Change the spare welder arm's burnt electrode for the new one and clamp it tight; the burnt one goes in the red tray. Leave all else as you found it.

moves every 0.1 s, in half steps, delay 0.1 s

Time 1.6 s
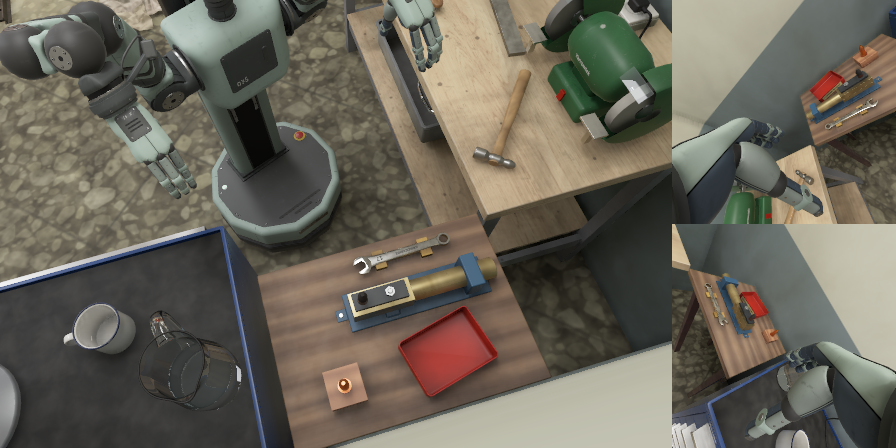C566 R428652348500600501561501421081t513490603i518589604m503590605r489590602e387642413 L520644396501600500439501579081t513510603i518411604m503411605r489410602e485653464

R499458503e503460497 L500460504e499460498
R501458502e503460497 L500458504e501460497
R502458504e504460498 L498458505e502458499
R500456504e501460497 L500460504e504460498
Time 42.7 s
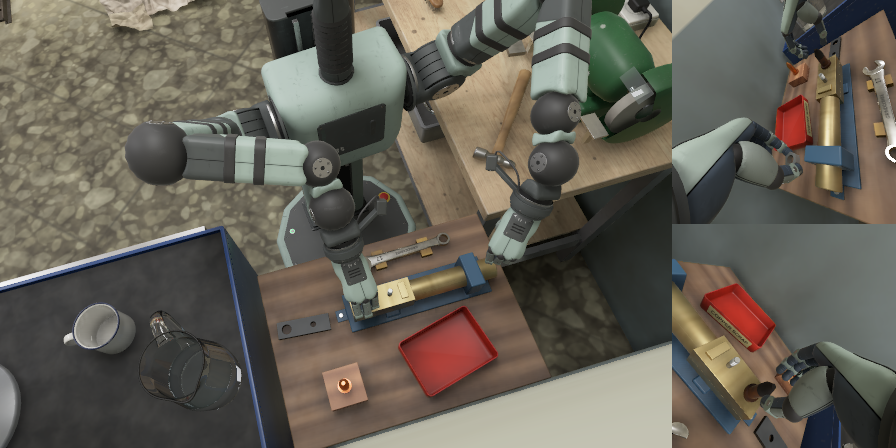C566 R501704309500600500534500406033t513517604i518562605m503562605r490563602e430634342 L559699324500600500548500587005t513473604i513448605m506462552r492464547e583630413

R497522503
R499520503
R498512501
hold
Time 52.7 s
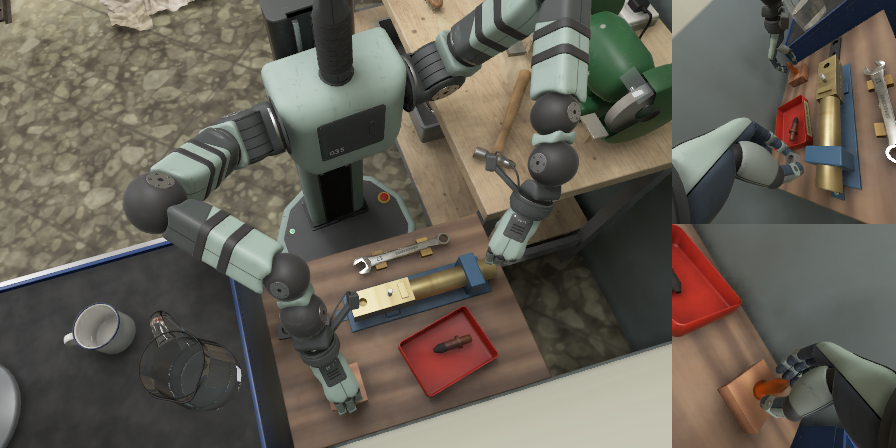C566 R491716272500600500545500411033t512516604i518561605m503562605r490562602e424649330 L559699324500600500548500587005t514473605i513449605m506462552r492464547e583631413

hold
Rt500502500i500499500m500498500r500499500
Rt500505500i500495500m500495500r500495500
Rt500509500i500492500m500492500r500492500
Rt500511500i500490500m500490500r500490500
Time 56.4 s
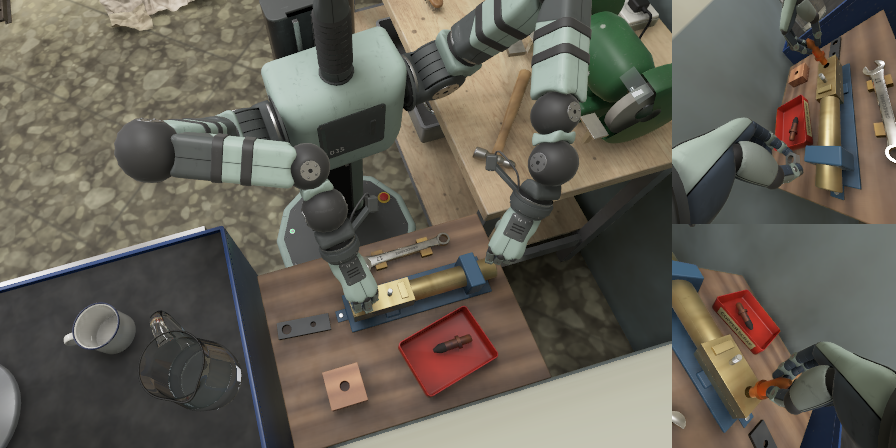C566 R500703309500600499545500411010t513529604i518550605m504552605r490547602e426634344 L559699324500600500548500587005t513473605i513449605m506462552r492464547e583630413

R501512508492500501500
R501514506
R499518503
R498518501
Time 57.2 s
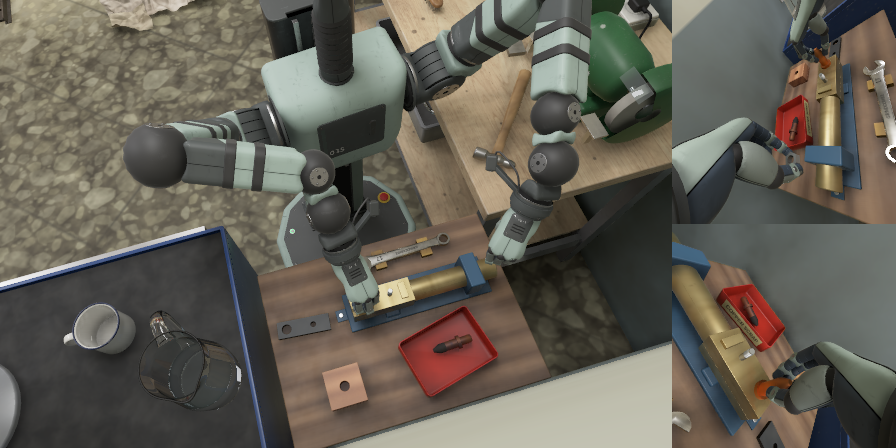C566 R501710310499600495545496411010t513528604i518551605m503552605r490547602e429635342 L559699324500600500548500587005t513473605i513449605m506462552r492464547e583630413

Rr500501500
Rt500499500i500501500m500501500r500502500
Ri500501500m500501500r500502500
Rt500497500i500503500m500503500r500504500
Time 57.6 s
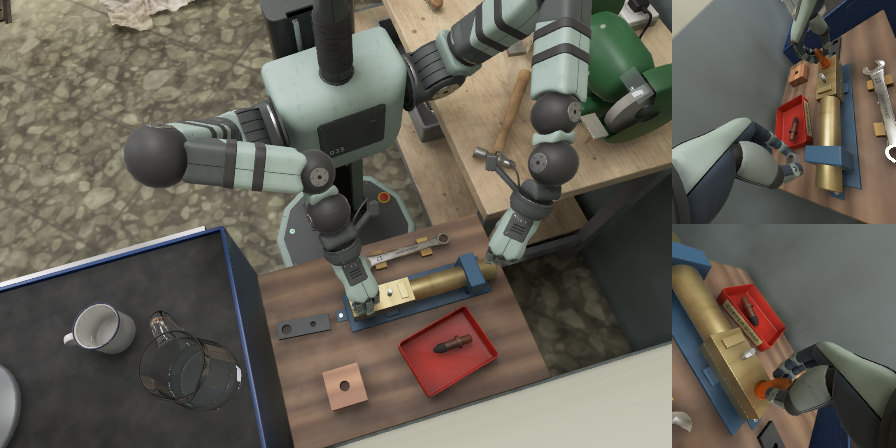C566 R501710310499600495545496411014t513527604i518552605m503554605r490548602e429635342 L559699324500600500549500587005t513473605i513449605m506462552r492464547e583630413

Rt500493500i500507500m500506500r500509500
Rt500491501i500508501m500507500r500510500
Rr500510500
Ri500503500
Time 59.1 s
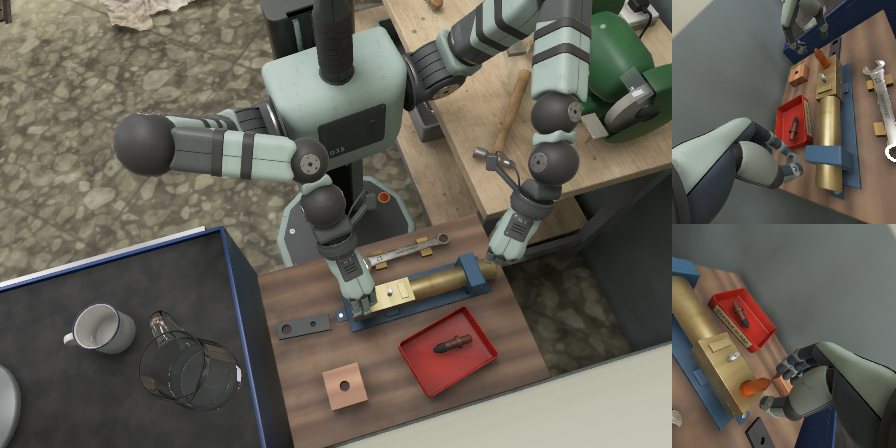C566 R498701309499600496542497409037t512514605i518564605m503565606r490565602e426633345 L559699324500600500549500587005t513473605i513449605m506462552r492464547e583630413

R413494478504524498500e441520505
R405500475504526498500e438524508
R408502476504526498500e443524510
R426512483502520499500e455524503
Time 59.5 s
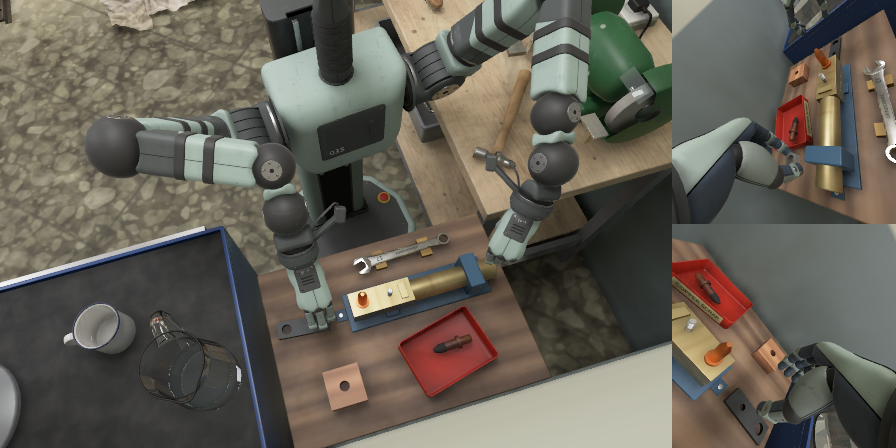C566 R480700303500600498526499403047t512509605i518569605m503569606r490569602e413637348 L559699324500600500549500587005t513473605i513449605m506462552r492464547e583631413

R447526489502514499500
R473546494503508501500
R491558500
R501564502
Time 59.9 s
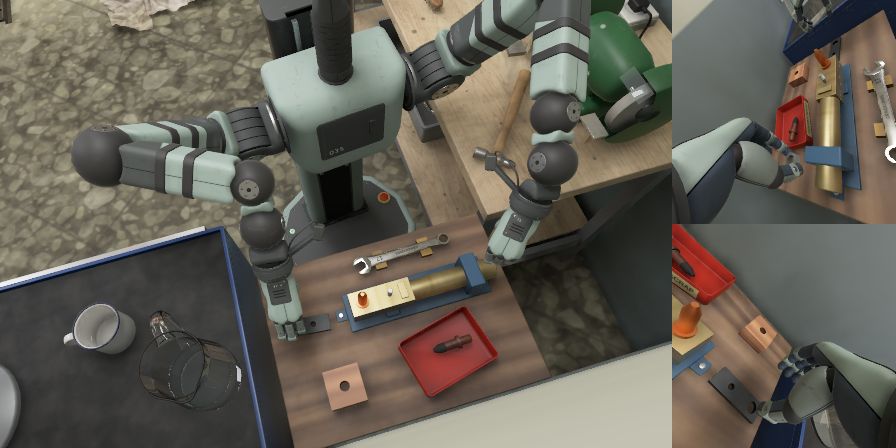C566 R470707301500600500517500401047t512509605i518569605m503569606r490570602e406642347 L559699324500600500548500587005t513473605i513449605m506462552r492464547e583630413

R501564502
R499562503
R499558503
R499536503
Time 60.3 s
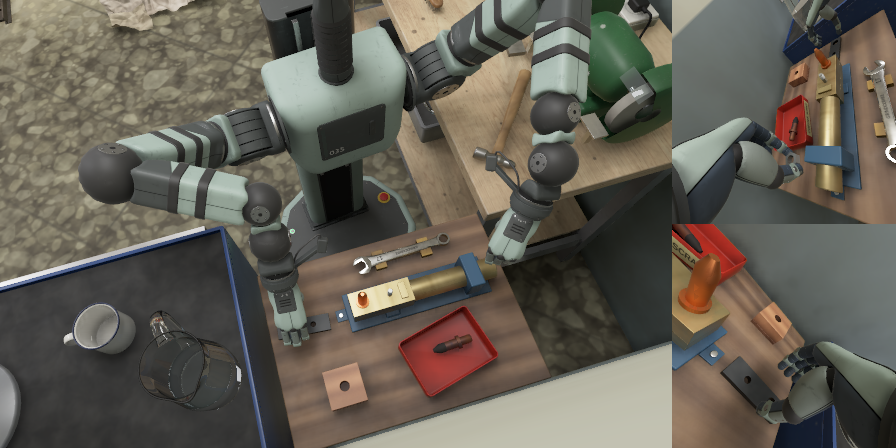C566 R470721300500600500517500401047t512509605i518569605m503569606r490570602e407645341 L559699324500600500548500587005t513473605i513449605m506462552r492464547e583630413

Lt502489497
hold
hold
R501498502
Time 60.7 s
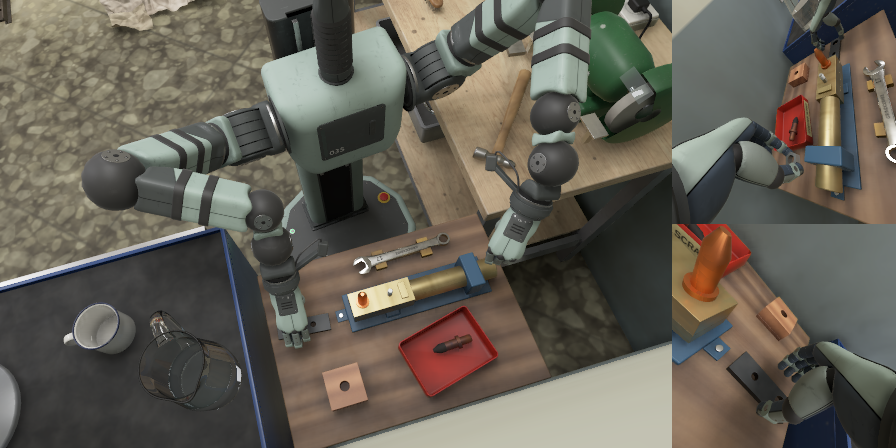C566 R470724301500600500517500401047t512509605i518569605m503569606r490570602e408647340 L559699324500600500549500587005t513473605i513449605m506462552r492464547e583630413

R501502502
R503512501
R503524501500502500500
R503528501
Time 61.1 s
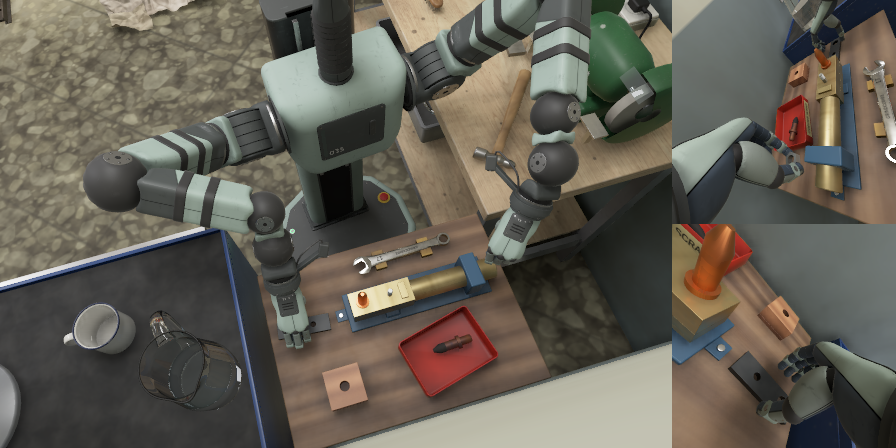C566 R470726300500600500517500401047t512509605i518569605m503569606r490570602e409647339 L559699324500600500548500587005t514473605i513449605m506462552r492464547e583630413

R501526502
R499516503
hold
hold
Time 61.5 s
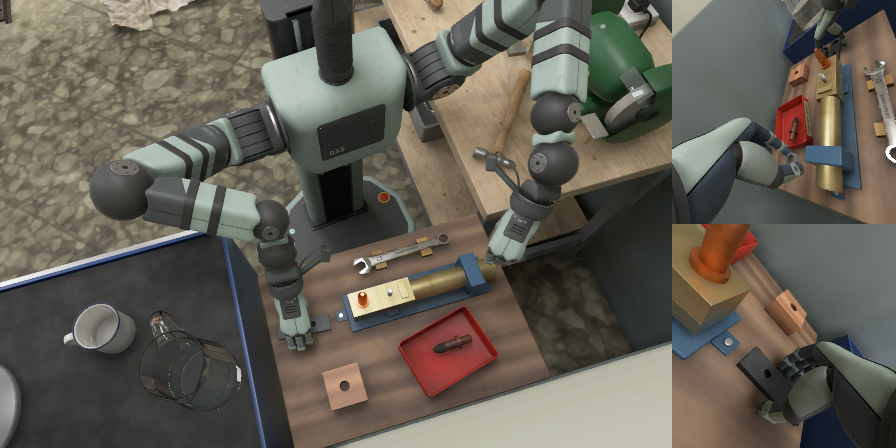C566 R470731300500600500516500401047t512509605i518569605m503569606r490570602e411649336 L559699324500600500548500587005t514473605i513449605m506462552r492464547e583630413

Rt500503500i500498500m500498500r500498500
Rt500507500i500495500m500494500r500495500
Rt500510500i500492500m500491500r500492500
Rt500510500i500490500r500490500
Rt500504500i500495500m500494500r500495500
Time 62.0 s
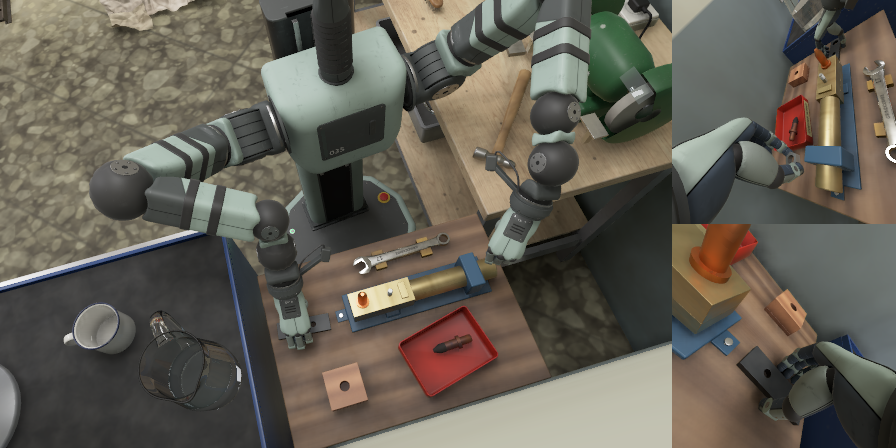C566 R470731300500600500516500401036t512515605i518564605m503564606r490565602e411649336 L559699324500600500549500587005t514473605i513449605m506462552r492464547e583630413

Rt500500499i500499500m500499500r500495500
Rt501511498i499495499m500497499r500499500
Rt502521494i499490497m500495498r500498500
Rt502527491i499486496m500493497r500497499
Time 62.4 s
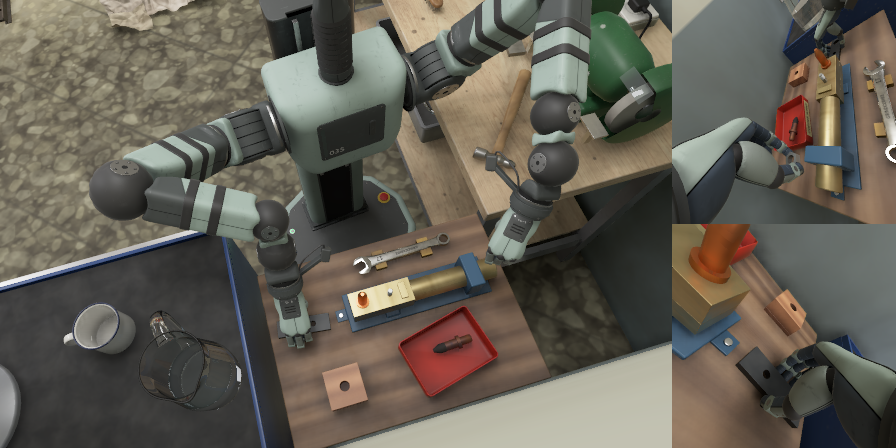C566 R470731300500600500516500401031t513517605i518560606m503560606r489560602e411649336 L559699324500600500548500587005t514473605i513449605m506462552r492464547e583630413

Rr500496499
Ri500485496m500492498
Rt501525492
Rm501492498 Lt500489497
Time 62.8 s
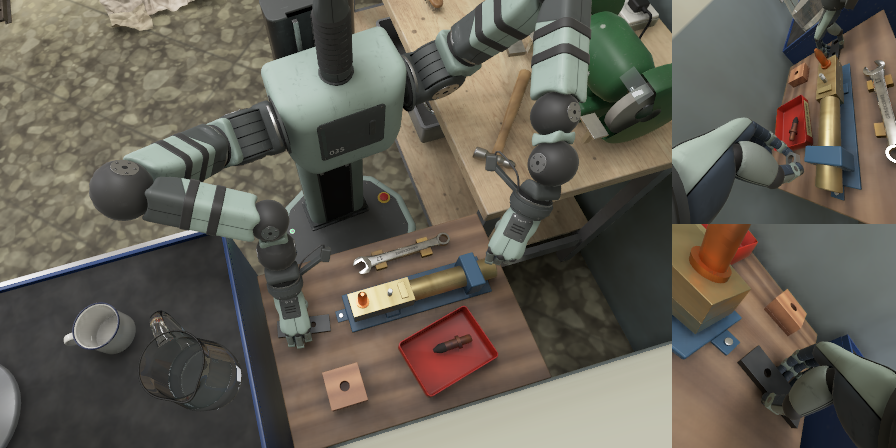C566 R470731300500600500516500401028t513520604i517560605m503560605r489559602e411649336 L559699324500600500548500587005t514473605i513449605m506462552r492464547e583630413

R501492502
R501466502e492494510
R501434502e485484524
R499418503
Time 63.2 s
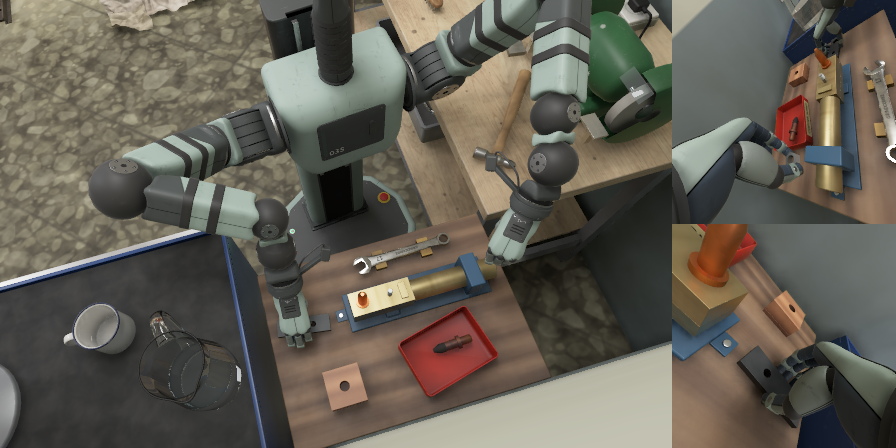C566 R470726300500600501516501401028t513519604i518560605m504560605r489559602e409647339 L559699323500600500549500587005t513473605i513449605m506462552r492464547e583630413

R499416503
R501418502
R503420503498500501500
R508424503
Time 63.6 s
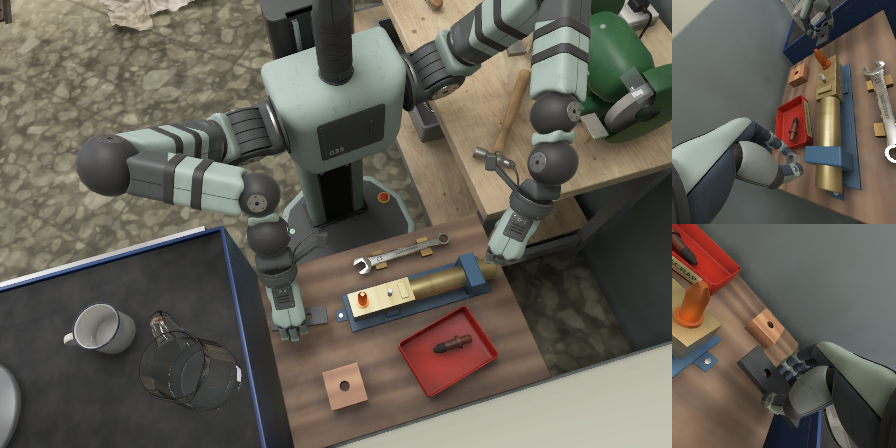C566 R470711300500600500516500401028t513519604i518560605m504560605r489559602e407643345 L559699324500600500549500587005t513473605i513449605m506462552r492464547e583630413

R519434507500498500500t500524492
R550458515500496500500
R582482522500494500500
R599494525500494500500e585472484
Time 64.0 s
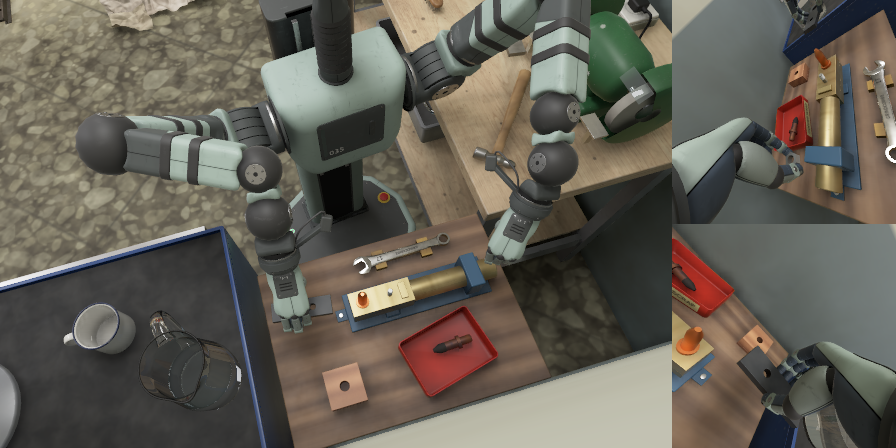C566 R476698302500600500517500402028t513519604i518560605m504560605r489559602e411636349 L559699324500600500548500587005t513473605i513449605m506462552r492464547e583631413

R602498526500494500500
R600498527500492500500
R596500527499492498500
R573508522499494498500
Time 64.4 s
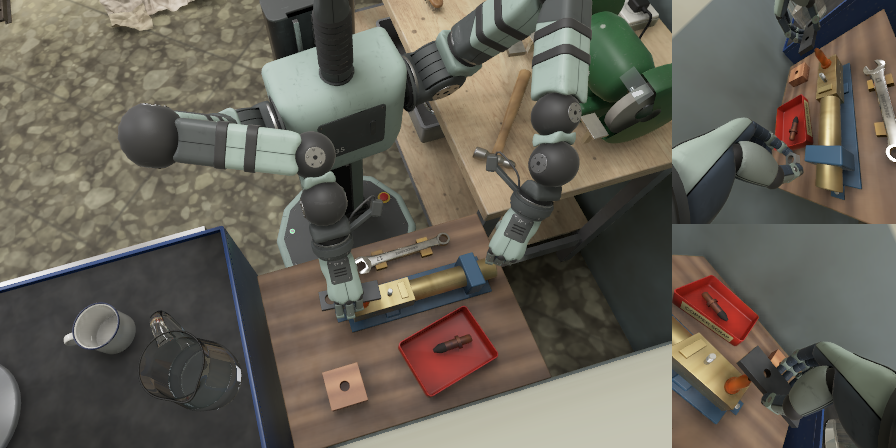C566 R500698308500600500523500403028t513519604i518560605m504560605r489559602e435630348 L559699324500600500548500587005t513473605i513449605m506462552r492464547e583630413

R546518514
R520512506
hold
R496498502
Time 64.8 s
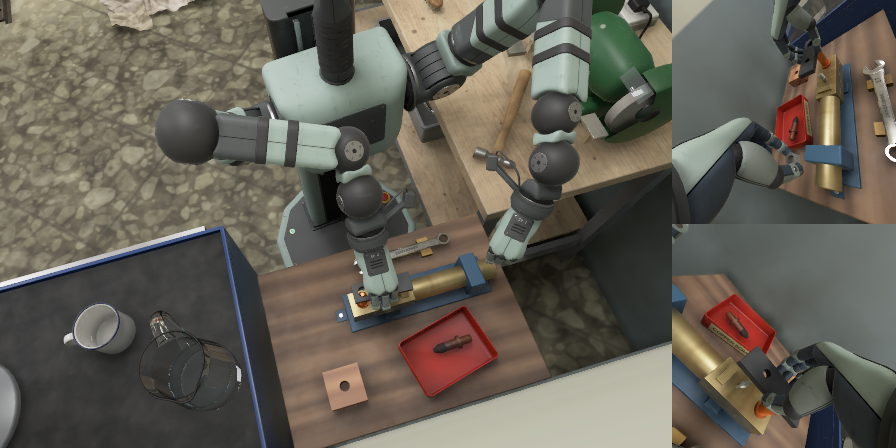C566 R510701311500600500525500403028t513519604i518560605m504560605r489559602e442630347 L560699324500600500548500587005t513473605i513449605m506462552r492464547e583630413

hold
hold
R497500503500496500500
R495504504500494500500
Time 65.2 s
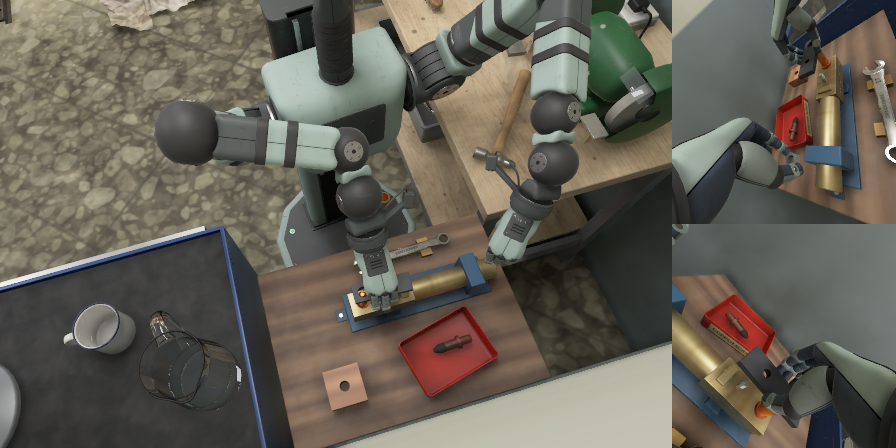C566 R509701311500600500525500403028t513519604i518560605m504560605r489559602e442630347 L559699324500600500549500587005t513473605i513449605m506462552r492464547e583630413

R493506503500494500500t499524492r501496499
R493508503500494500500
R495514504
R497522503
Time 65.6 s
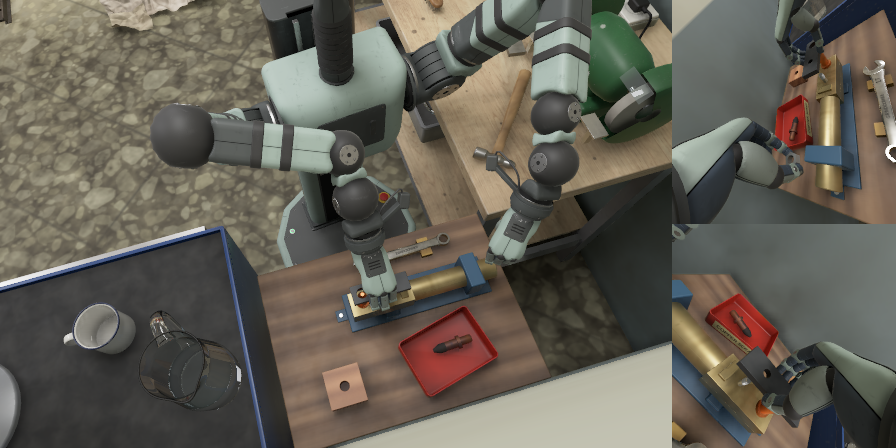C566 R509702311500600500530500404028t512519604i518560605m504560605r490560602e440630346 L559699324500600500548500587005t513473605i513449605m506462552r492464547e583630413

R499526503
R499528503
R496528502
R496526502
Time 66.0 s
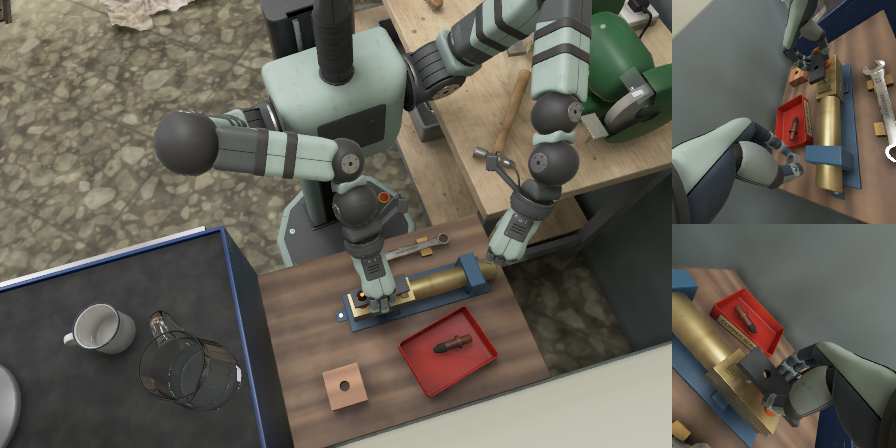C566 R509708311500600500530500405028t512519604i518560605m504560605r490560602e441632344 L559699324500600500548500587005t513473605i513449605m506462552r492464547e583630413

R498526501e509514481
R499528503t500518495i500489498m500494498r500499500
R497518503t500506499i500496499m500498499r500501500
Rt500499500i500500499m500500499r500502501
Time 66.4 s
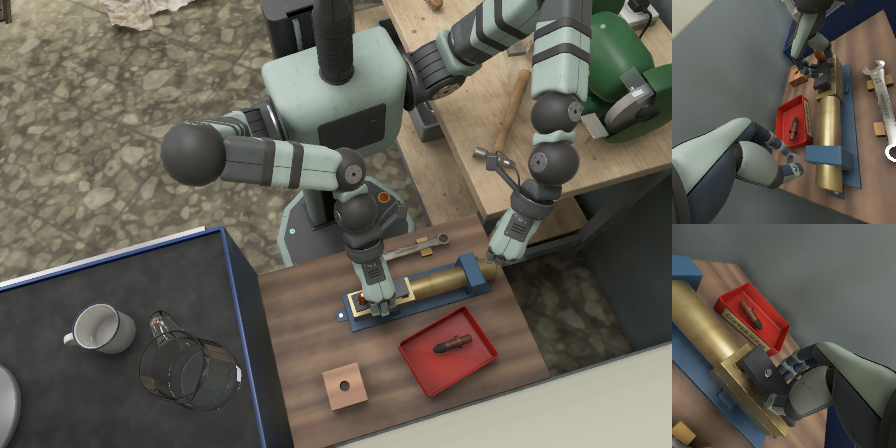C566 R509714311500600500530500405028t512519604i518560605m504560606r490557601e443634341 L560699324500600500548500587005t513473605i513449605m506462552r492464547e583630413

R495506502i499500500m500501500
Rt500499500i499500500r500503501
Ri500501500m500501500r500504501
Rt500497500i500502500m500503500r500506501
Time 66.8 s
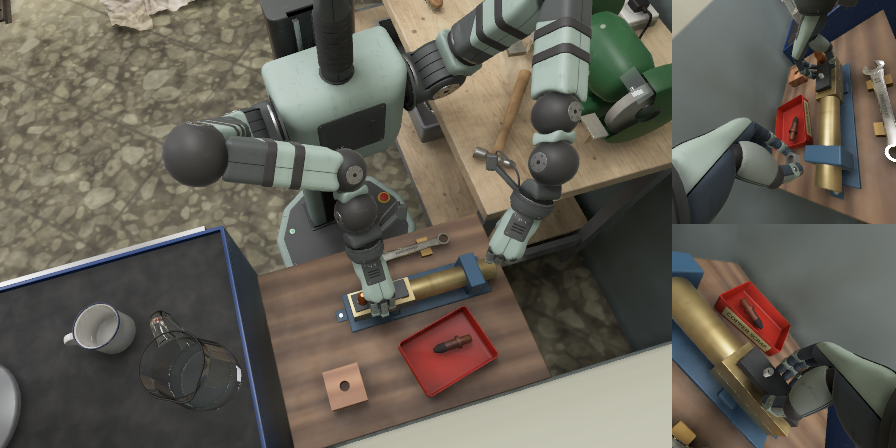C566 R509714311500600499530499405032t512517604i518562605m504562606r490558601e443634341 L559699324500600500548500587005t513473605i513449605m506462552r492464547e583630413

Rt500493500i500506500m500506500r499511502
Rt500491500i500509500m500508500r499514501
Rt500492500i500508500m500507500r500509500
Ri500504500r500504500
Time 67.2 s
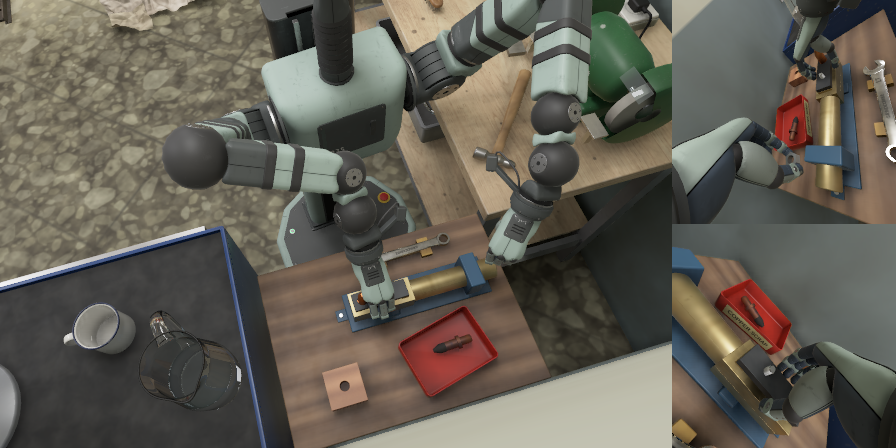C566 R508715311500600500530500405044t512512605i518568605m504568606r489569603e443635340 L559699324500600500549500587005t513473605i513449605m506462552r492464547e583630413

Rt501498500
Rr500499500
hold
hold
R499468503
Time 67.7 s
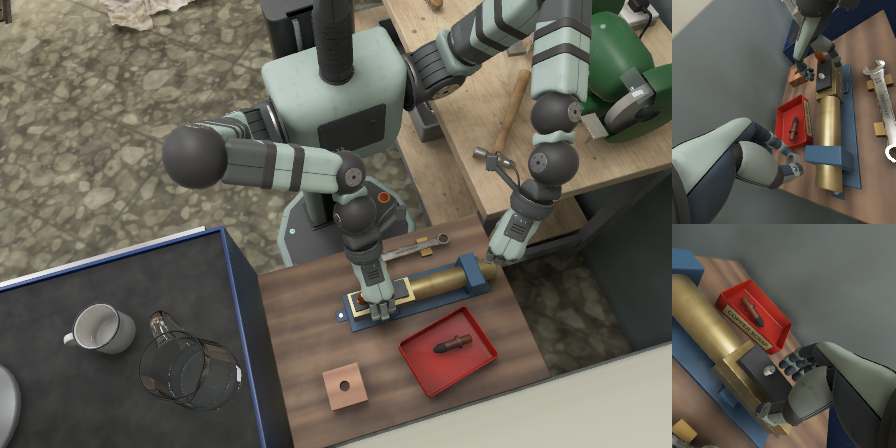C566 R508715311500600500530500405052t513507605i518572605m504572606r490572602e443635340 L559699324500600500548500587005t513473605i513449605m506462552r492464547e583630413

R499440503 L494498501500498500500
R495432502500498500500 L470498496500486500500
R485442500500494500500 L443500491500472500500
R464460499500484500500 L432500485499466498500
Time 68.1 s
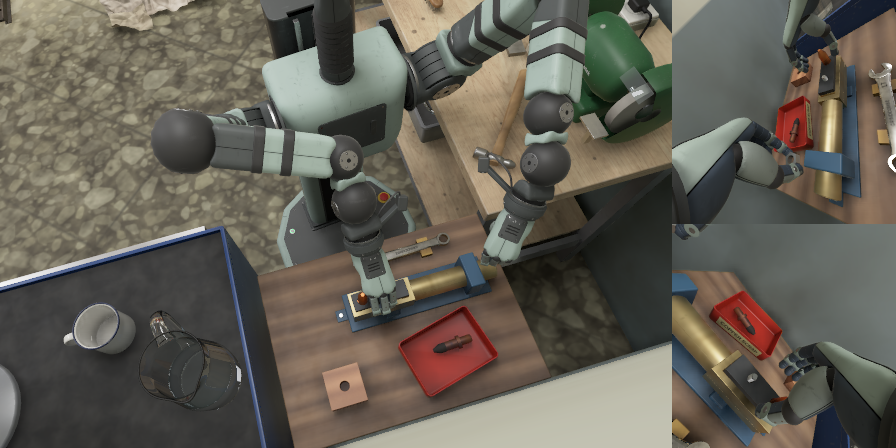C566 R508704311500600500531500405052t513507605i518572605m504572606r490572602e440631345 L556699323499600500542500591005t513473605i513449605m506462552r492464547e581630412

R446478496500476500500 L428498482499464498500
R434492495500470500500 L429498484500464500500
R428498495500466500500e392546494 L430500486500464500500e441488467
R426500496500464500500 L432500485500464500500e445494461
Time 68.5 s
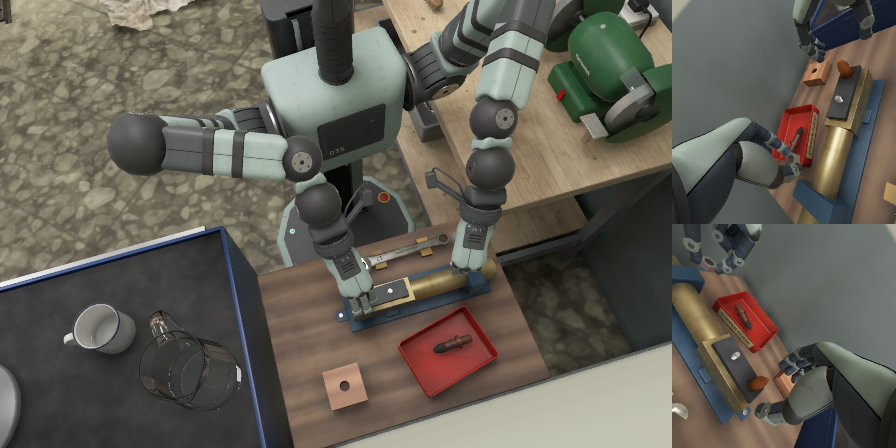C566 R496699310500600500548500413052t513507605i518572605m504572606r490572602e423633346 L540699319500600500516500599005t513473605i513449605m506462552r492464547e568624407

R428500495500464500500 L433500484500464500500e445498457
R429498495500464500500 L434500486500466500500e441502457
R430498496500462500500e418572508 L432498487498466501500e428502462
R429498497498464501500e428576506 L435500488498466501500e419504466
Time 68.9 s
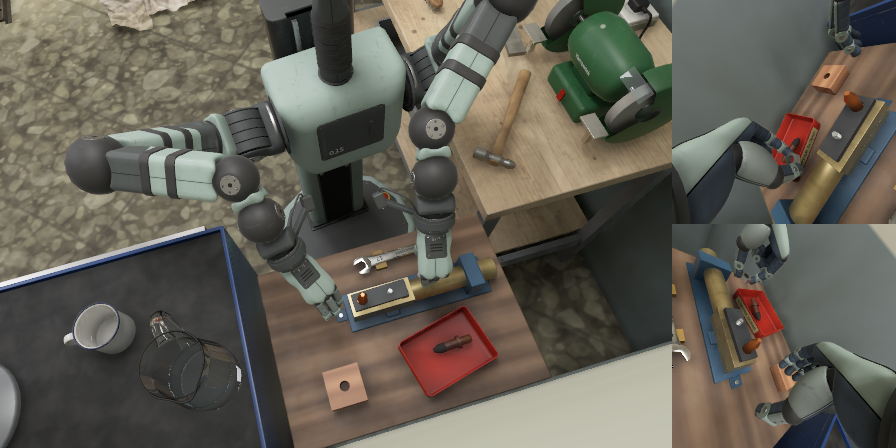C566 R480699308501600500570500429052t513507605i518572605m504572606r490572602e401646347 L525699315500600500490500600005t513473605i513449605m506462552r492464547e556624398

R432500496499466503500e443568506 L441504487499468498500
R460500498501478502500e471540504 L456516491500476500500
L473528494500484500500e470518467
R505496502 L493538499e494520463
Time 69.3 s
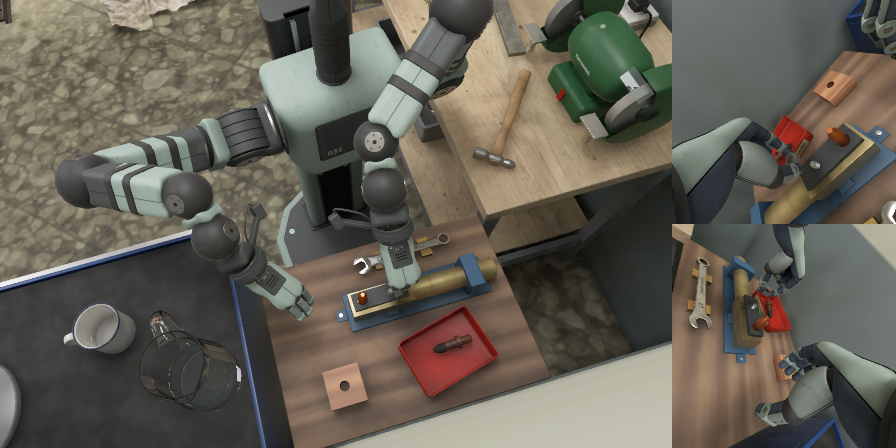C566 R468700307501600500583500444052t513507605i518572605m504572606r490572602e388660348 L513702312500600500470500595005t513473605i513449605m506462552r492464547e540625392

L501540502e503516468
L502528504e501510482
hold
hold
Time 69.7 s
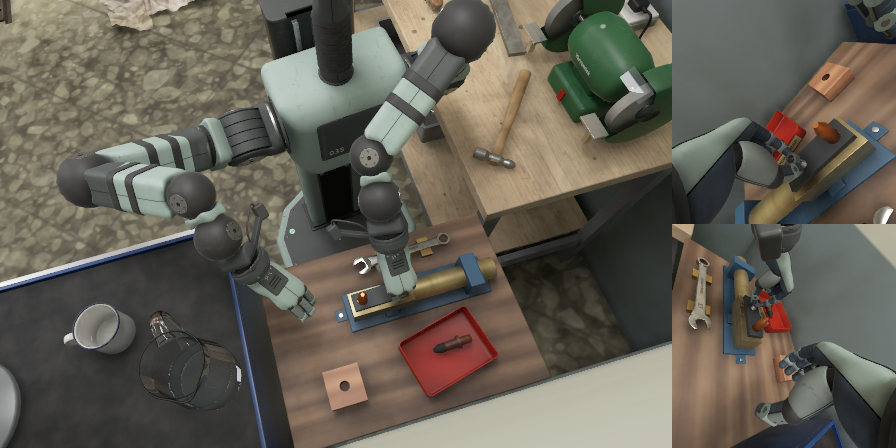C566 R469700307500600500583500444052t513507605i518572605m504572606r490572602e389660348 L513709311500600500468500595005t513473605i513449605m506462552r492464547e540628386

hold
hold
hold
R503498503
